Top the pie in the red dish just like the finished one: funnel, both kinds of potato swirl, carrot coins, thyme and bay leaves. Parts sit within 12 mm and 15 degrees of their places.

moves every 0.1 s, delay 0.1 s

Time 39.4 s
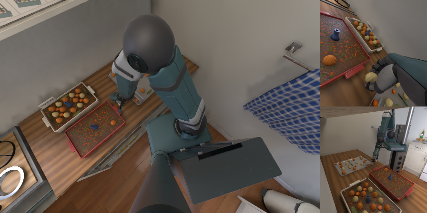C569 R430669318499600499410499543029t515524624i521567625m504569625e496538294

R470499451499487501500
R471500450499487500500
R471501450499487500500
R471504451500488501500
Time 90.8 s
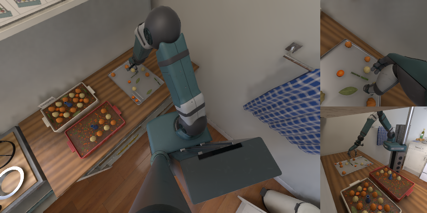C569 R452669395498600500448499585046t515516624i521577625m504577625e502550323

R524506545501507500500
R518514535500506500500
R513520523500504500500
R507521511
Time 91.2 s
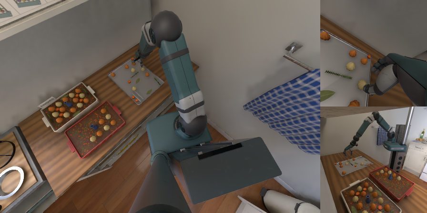C569 R460674412498600499457500590046t515516624i521577625m504577625e505557332

R503517504
R502509501
hold
hold
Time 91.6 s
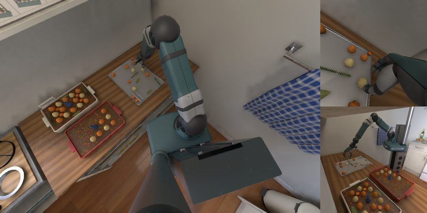C569 R461679414498600500458499591046t515516624i521577625m504577625e504562336

R500500500
hold
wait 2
R500507500
R500516500
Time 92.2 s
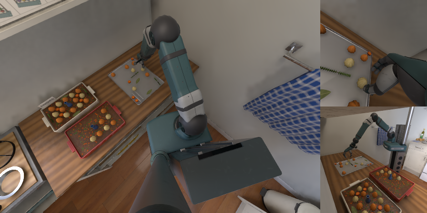C569 R461680414498600500458499591046t515516624i521577625m504577625e504562337

R499521500
R499522500
R500519499
R500515500t500505500i500495500m500495500
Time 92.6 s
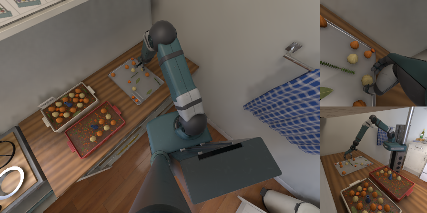C569 R461689414498600500457499591046t515516624i521577625m504577625e503567340

R500511500
R500509500t500505500i500495500m500495500
R500506500t500504500i500495500m500495500
Rt500504500i500495500m500495500
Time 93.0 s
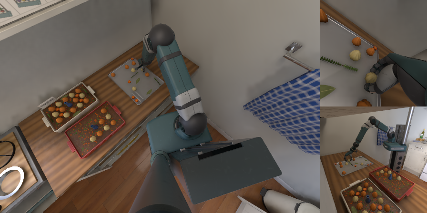C569 R461693414498600500457499591036t515521624i521572625m504572625e502570342

Rt500504500i500495500m500495500
Rt500501500i500495500m500499500
Rt500502500i500499500m500499500
R501500500t501509498i500497499m500497499
R501494499t501515497i500493498m500495498
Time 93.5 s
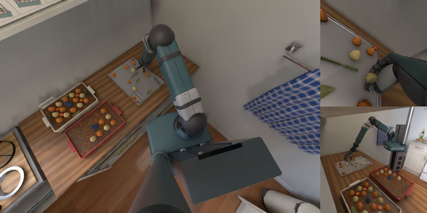C569 R461693414498600500457499591032t515521625i521567626m504569626e502571342

R500486500t501518496i499490497m500494498
R500480500t501516496
R500477500t501516496i499489497m501493498
R500481500
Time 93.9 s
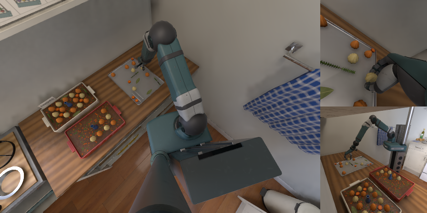C569 R461687414498600500457499591029t515524624i521567625m503569626e503567340

R500486500
R500493500t501514497i500491498m500494498
Rt501511497i500493498
hold
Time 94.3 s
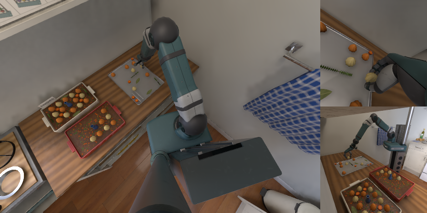C569 R461682414498600500457499591029t515523624i521567625m504568626e504563338

hold
Rt500512498m501495499
hold
hold
R500488500
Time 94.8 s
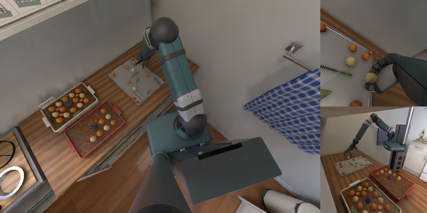C569 R461682414498600500457499591030t515523624i522566625m504568626e504563338

R498476498
R491469486500497500500
R482472473500494500500
R474482462500492500500
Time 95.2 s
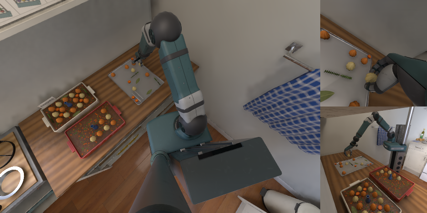C569 R458672410498600501455499589030t515523624i522566625m504568626e504558333

R470493456500491500500t501514497i499493498m500494498
R468499454500490500500t502516497i499492498
R468500453499490500500t502517496i499491497m500493497
R467500452499490500500
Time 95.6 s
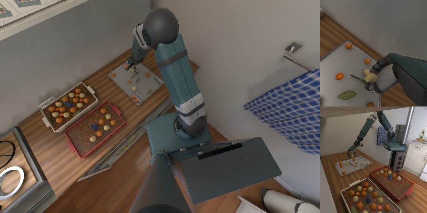C569 R446669391498600501443498582029t515523624i521566625m504568626e501551324

R467500452499490500500t501517496
R467500452500489500500i500491498
R467500452500489500500
R467500451499489500500
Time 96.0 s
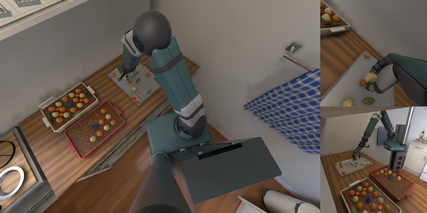C569 R433669371498600500431498572029t515523624i521566625m504568625e496548316

R466500451499489500500
R467500452500488500500
R467500451500488501500
R467500451500489501500
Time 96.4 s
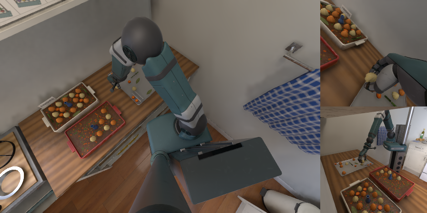C569 R420669351498600500419499559029t515523624i522566625m504568625e490547308

R467500451499489500500
R467500451499489500500
R468500451500489500500
R468500451500489500500
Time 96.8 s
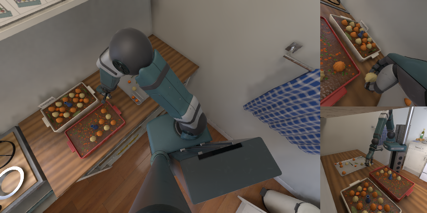C569 R406669331498600499411499545029t515523624i522566625m504568625e484548300

R467500451500489500500
R468501451500489501500
R470506453500490501500
R476517463499493500500
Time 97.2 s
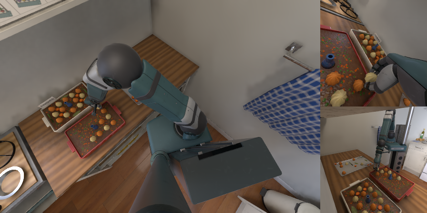C569 R393670311498600499404499529029t515523624i522566625m504568625e478550292

R484528475499495500500
R492529486
R497524494500499501500
R500519498
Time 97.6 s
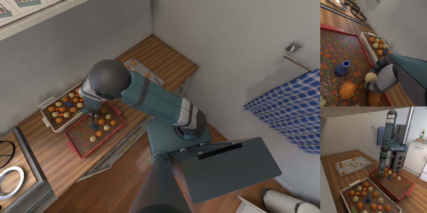C569 R387680302499600498403499523029t515523624i522566625m504568625e470558289

R501514500t500513497i499493498m500495498
R500507500t500504499i500498499m500498499
Rt500499500i500501500m500501500
Rt500497500i500503500m500503500
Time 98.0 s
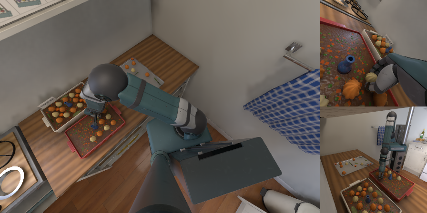C569 R387686302498600498403499523030t515522624i522567625m504568625e467562289

Rt500496500i500504500m500504500
hold
Rt500499500i500504500m500503500
Rt500501500
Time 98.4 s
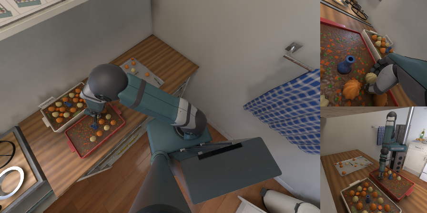C569 R387685302498600498403498523038t515518624i522571625m504572625e467562289

hold
hold
R500489500
R501477502
R504467509500502500500
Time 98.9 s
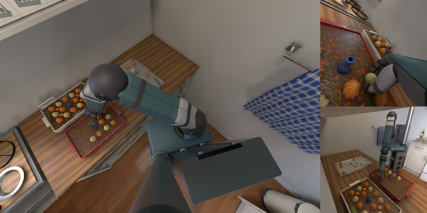C569 R387684302498600499403498523039t515520624i522573625m504574625e468561289

R507464519500504500500i499501500
R511473533500507500500
R514486545500509499500t500499500i500501500m500501500
R516495551500510499500
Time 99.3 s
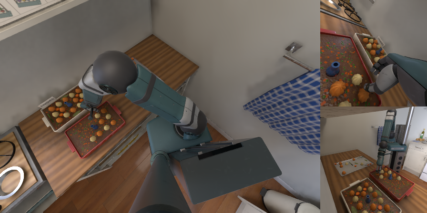C569 R389670310497600499404498529039t515520624i521574625m504574625e475552291

R516498552500510500500i500501500
R517500552500510500500
R518500553500510500500t500499500m500501500
R518500554500510500500
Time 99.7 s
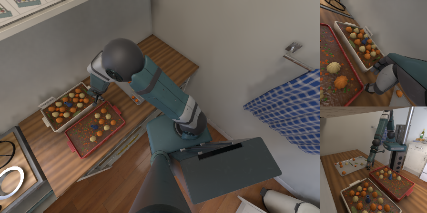C569 R396669331498600499410499543041t515519624i521575625m504575625e479552299

R517500554501510500500i500501500
R517500553501509500500
R518500553500509500500t500499500
R518500553500510500500
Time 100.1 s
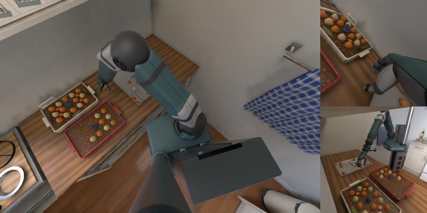C569 R403669353498600499417498556042t515518624i521576625m504576625e482554308

R518500553500509500500i500501500m500501500
R518500553501509500500
R518499553501509500500t500499500
R518500553500508500500
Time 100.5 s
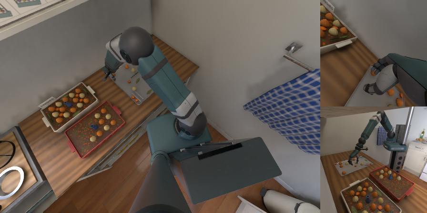C569 R410669375498600499426499567044t515518624i521576625m504576625e485558317

R518500552500508500500t500499500i500501500m501501500
R518500552501508500500
R518500552501508500500t500499500m500501500
R518502551501507500500
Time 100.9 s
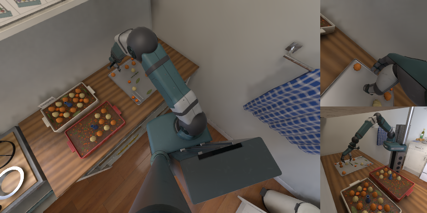C569 R417669398498600499434499575045t515517624i521577625m504577625e487564327

R517506548501507500500
R513514537500505500500
R509521525500503500500
R505521513501502500500
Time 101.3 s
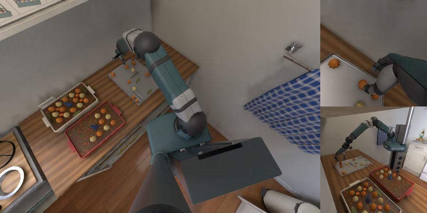C569 R423672417498600499442500581046t515516624i521577625m504578625e489574336

R502517504
R501509500
hold
hold
